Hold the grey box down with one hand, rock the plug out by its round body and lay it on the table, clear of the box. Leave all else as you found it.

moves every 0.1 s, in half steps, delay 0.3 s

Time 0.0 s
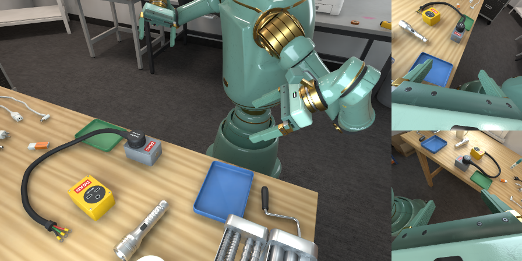C542 R465597476500564423411465470110e475606574 L537599365428565523521489597110e614614387

hold
Re497482514
Re493456535
R502498501e492438543 L502498501
Re494430542 L502498501
R502498501e496430538
Re499428533
Re500428527
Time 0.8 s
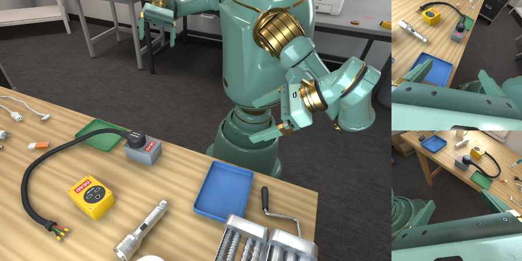C542 R465597476500564423411465470110e473594582 L537599365428565523521489597110e614614387

Re502428523
R502500501e503432517
Re504432513
Re506432510
Re507430504
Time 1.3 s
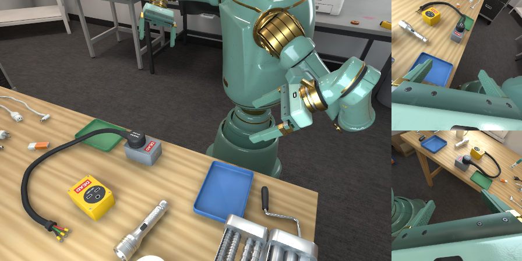C542 R465597476500564423411465470110e473575589 L537599365428565523521489597110e614614387

Re508432502
Re509434496
Re509434491
Re513434488
R503500499501500498500e512436486
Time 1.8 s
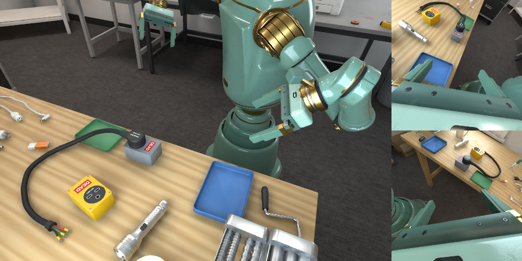C542 R465597476500564423411465470110e475556590 L537599365428565523521489597110e614614387

Re514434482
Re514440480
Re514446480
R501500498500500500460e512452477 L497500501500500500468
R503510477495506497460e498462461 L476504508499500497500
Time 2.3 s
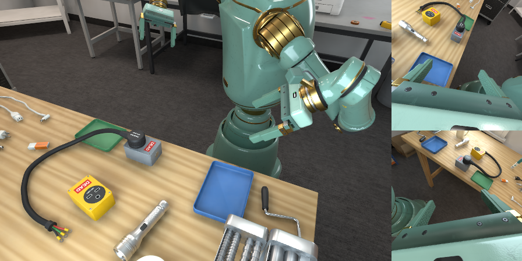C542 R465597476500564423411465470110e479538586 L537599365428565523521489597110e614614387

R506522454489512495460e484466434 L450512515496500494500
R508532432484514492460e478460399 L429518520495500493500
R510534420482518491460e477464374 L418520523495502493500
R510536415481520488476e475482368 L413520525493502492500
R507538416480520490500 L412522527493500492500
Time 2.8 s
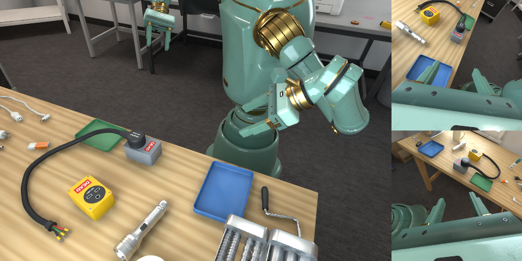C542 R466601466497558419408466479031e477527570 L527602368431569522521490597078e609614382

R509536417480518490500 L412522527495500493500
R510536415480520490500 L412522527496500491500
R508536414479520489500 L413524525496500491500
R508536414479518489500 L413524525495500493500e430462448
R508534414479518489500 L412524527495502493500e424454450
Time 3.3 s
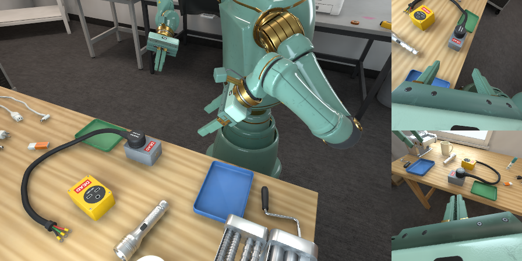C542 R468611443486544411404474502004e470530538 L502609375438576519521493597078e594608366

R507532416479520489500 L415526526495502493500
R507526429482516491500 L431524521494500495500e440428460
R504518448488510494500 L450516515496500495500e454436472
R505516455489510495500e495564479 L457514514e455448482
R503516454488510494500e496572482 L457516509499498497500e452490493
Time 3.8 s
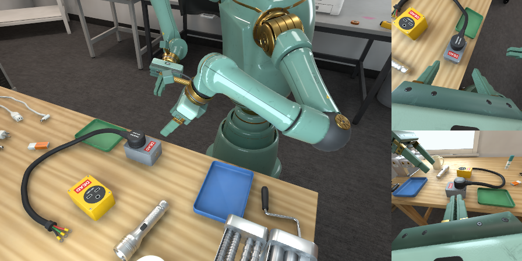C542 R469621421474530408404485522004e466551518 L479617382446583515522497598078e575592352

R501520440484512492500e502592479 L443522511498498495500
R501524424480516490500e512620472 L426528518496500494500
R500526430483516489500e521616472 L428530522495502493500
R499520445487512491500e523590476 L443524518494502495500
R501510471491508495500e516552486 L469512511
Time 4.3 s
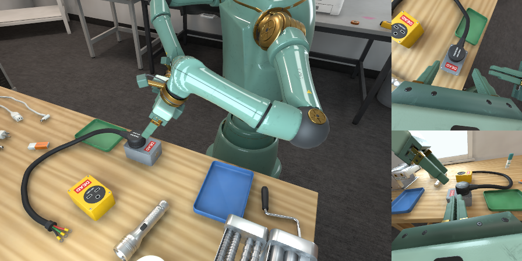C542 R469627405465520409406494535004e467574511 L464623385450586513522498598078e556594352

R503502490
L500498500
hold
L500502500
R503510486e510522494 L496512498
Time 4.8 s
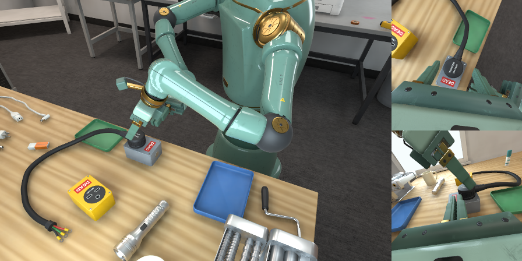C542 R469630397459516410409500541004e471586507 L456626388453588511523500597078e546598355

R504524471e522542484 L491522495
R499526459e528544476 L491532495
R491520453e532538472 L495536497
R489514456e532532473 L496532498
R487508464e530526477 L498528499
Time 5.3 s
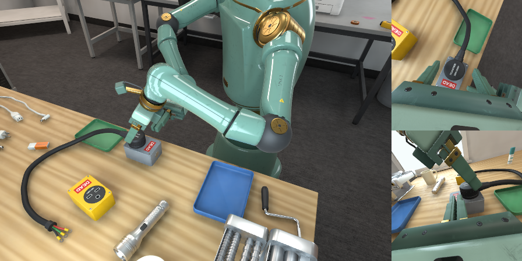C542 R469634392460516410409500541004e475593504 L454631387453588511523500597078e546601356

R489504474 L500520500
R493502483 L502512501
R498500490 L502506501
hold
hold
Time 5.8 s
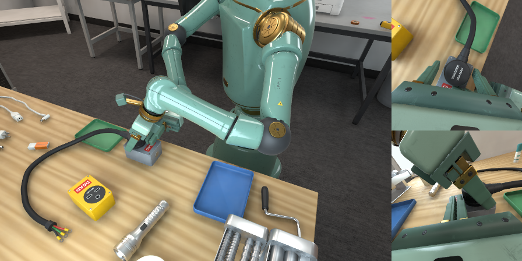C542 R466637382460516410409500541004e482598498 L454639387453587511523500597078e547603358

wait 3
L502498501
hold
L502498501
hold
hold
R502502501
R500508500
R500510500
R499514502
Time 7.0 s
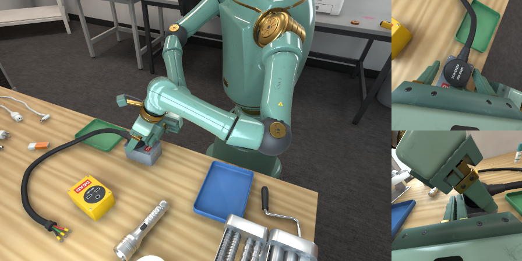C542 R466637382460516410409500541004e482598498 L454639387453587511523500597078e547604358

R500518500
hold
R499518502
L498500499
R499518502
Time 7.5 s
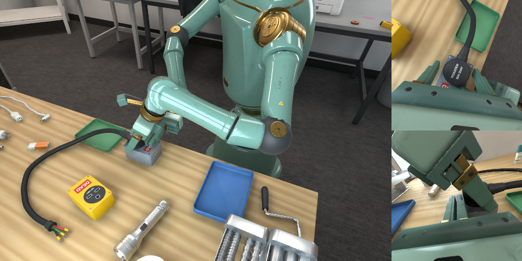C542 R466637382459514410409499541004e484600497 L454638387453587511523500597078e547603358

R500520500 L498500499500500500460
R500524500 L498500499500500500460
R499528502 L499500497500500500460
R499530502 L500500500501500498490
R497532501 L500500500501500498490
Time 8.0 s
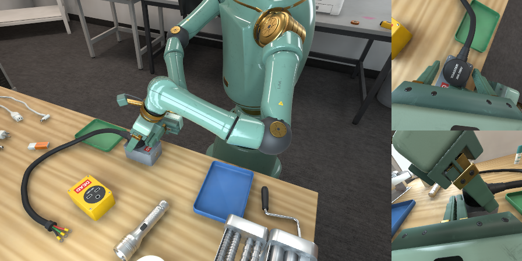C542 R466637382459513410409499541004e484601497 L454638387453587510522501597054e547604358

L500500500502500501490
hold
hold
hold
hold
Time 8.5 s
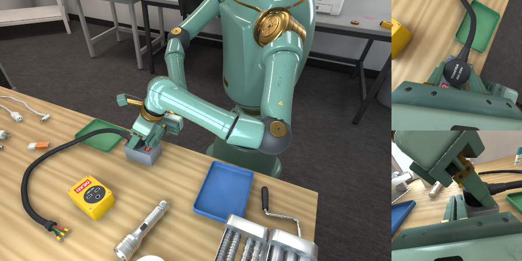C542 R466637382459511409409499541004e484601497 L454638387452587510522501597054e547604358

L498498499498500499500
L500492500492500503500
L500488500496500503500
R498534504 L499484497511500497500
L499484497511500497500
L500484500494500504500
L500482500
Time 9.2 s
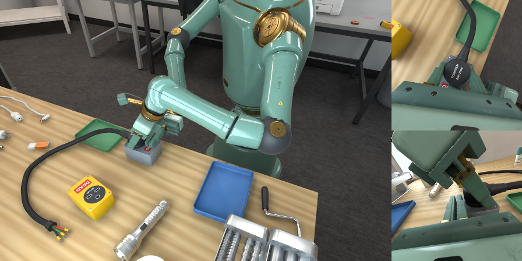C542 R466637381459511409409499541004e484602497 L454638387453588510523501597054e547603358

R500532504 L499484497507500499500
hold
L500486500494500504500
hold
L499488497507500499500
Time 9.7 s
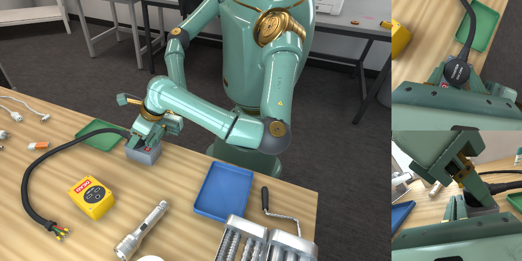C542 R466637382459511409409499541004e484602497 L454638387454588512523499597054e547603358

L500488496510498498500
L501488498494498504500
L502490501491500504500
L501490498505500498500
L500490496511500497500
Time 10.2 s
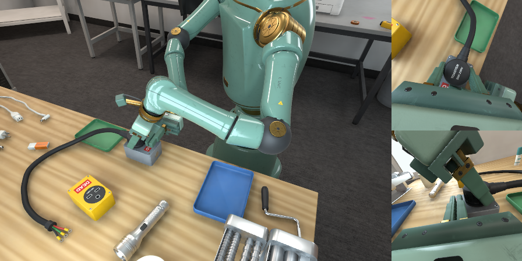C542 R466637382459511409409499541004e484601498 L454638387453588511522499597054e547603357

L501490498496500503500
L502492501491500504500
L501492498506500496500
L501492498509500496500
L503492499494500504500
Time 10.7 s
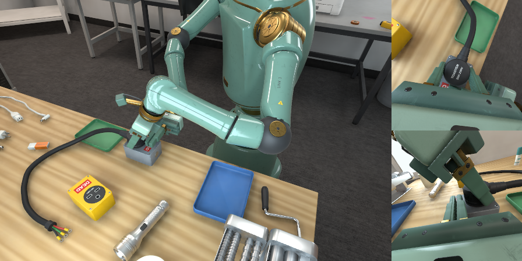C542 R466637382459511409409499541004e484601497 L454638387452587509522502597054e547603357

hold
L501492498506500496500
L502490496509500496500
L501490498496500503500
L503492499491500504500
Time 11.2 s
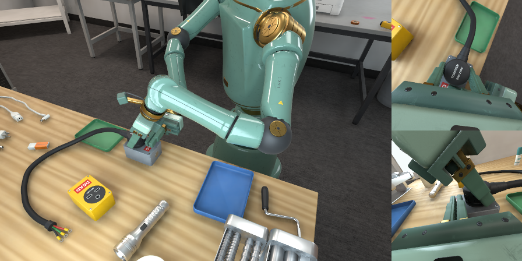C542 R466637382459511409409499541004e484601497 L454638387452587510522501597054e547603357

L501492498505500498500
L502490496509500496500
L501490498495500502500
L503492499491500504500
L501492498505500498500
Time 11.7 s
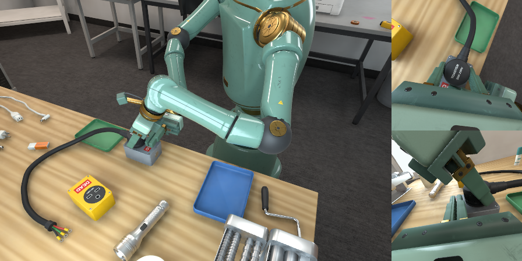C542 R466637382459511409409499541004e484601497 L454638387453588512523499597054e547603357

L502490496509500496500
L501490498495500502500
hold
L502490496505500498500
L502490496509500496500
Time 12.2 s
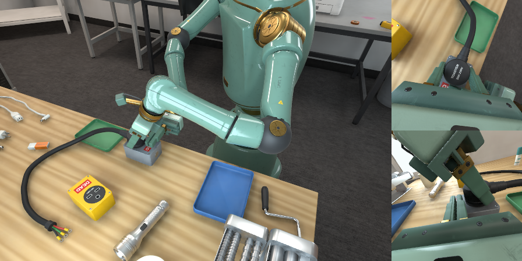C542 R466637382459511409409499541004e484601497 L454637387453588510523501597054e547602357

L501492498495500502500
L503492499491500504500
L501490498505500498500
L502492496509500496500
L501490498495500502500
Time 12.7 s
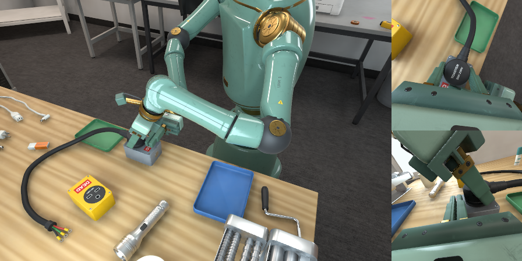C542 R466637382459511409409499541004e484601497 L454637387452587510523502597054e547602357

L503490499491500504500
L501492498505500498500
L500492496509500496500
L501492498495500502500
L503490499491500504500
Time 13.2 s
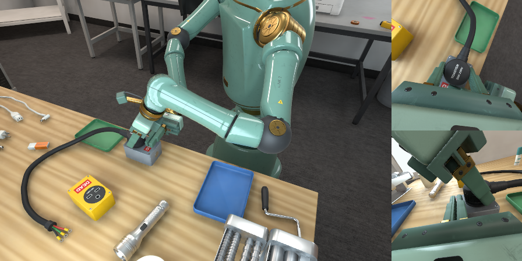C542 R466637382459511409409499541004e484601497 L454637387453587510523501597054e547602357

L502492496505500498500
L500492496511500497500
L503490499494500504500
hold
L501492498506500496500
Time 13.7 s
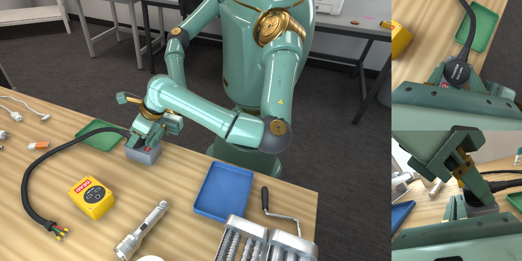C542 R466637382459511409409499541004e484601497 L454637387453588512523498597054e547602357

L501492498509500496500
L501490498495500502500
hold
L502492496507500499500
L502490496
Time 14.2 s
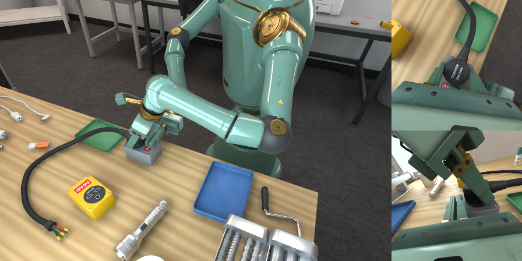C542 R466637382459511409409499541004e484601497 L454637387453588511523499597054e547602357

L501492498495500502500
L503492499492500503500
L501490498505500498500
L502490496509500496500
L503492499494500504500
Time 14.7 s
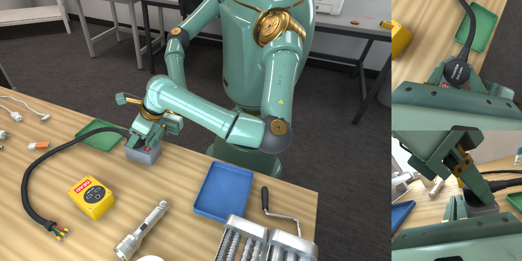C542 R466637382459511409409499541004e484601498 L454637387453587510523501597054e547602357

L503490499491500504500
L501492498506500496500
hold
L503492499495500502500
L503492499491500504500
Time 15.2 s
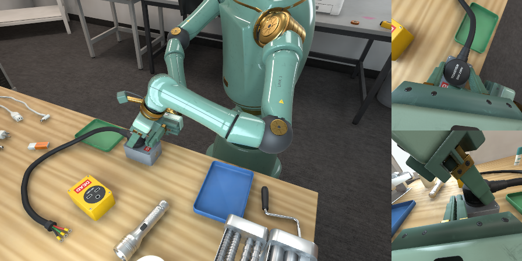C542 R466637382459511409409499541004e484601497 L454637387452587510522501597054e547601357

L502492496506500496500
L502490496512500495500
L503490499503500499500
L503490499497500501500
L503490499497500501500
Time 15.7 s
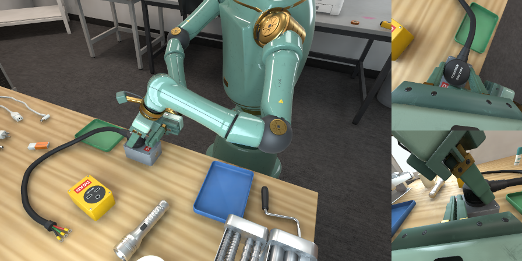C542 R466637382459511409409499541004e484601498 L454637387454588512522498597054e547601357

hold
hold
L503492499496500503500
L503492499491500504500
L501490498495500502500
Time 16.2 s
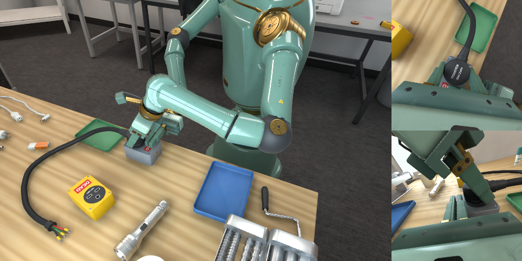C542 R466637382459511409409499541004e484601497 L454637387453588512523499597054e547601357

L502490496509500496500
hold
L503492499495500502500
L503492499492500503500
L502490496506500496500
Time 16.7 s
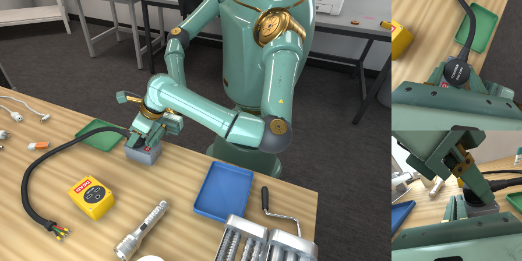C542 R466637382459511409409499541004e484601497 L454636387453587512523499597054e547601357

L502490496509500496500
L503492499495500502500
L503492499491500504500
L502492496506500496500
L502490496509500496500
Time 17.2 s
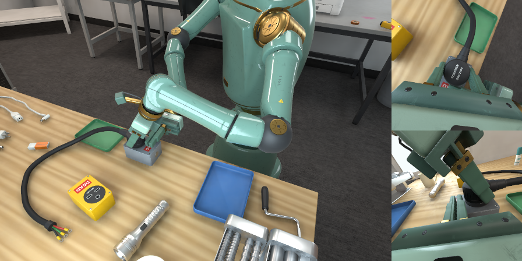C542 R466637382459511409409499541004e484601497 L454636387453588512523499597054e547601357

L503490499495500502500
L503492499491500504500
L502492496505500498500
L502490496509500496500
L503490499495500502500
